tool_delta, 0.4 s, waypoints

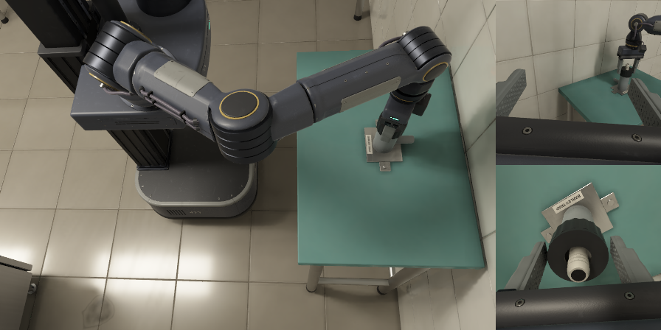R 221 791 429, 0 100 0, 45 0 89, 67. L -51 540 945, 79 7 -61, -61 3 -79, 110. Base. Camera 1721, -10 91 40, 99 11 0

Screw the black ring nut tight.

R499500500500500506479 L500500500500500500500 B500500500
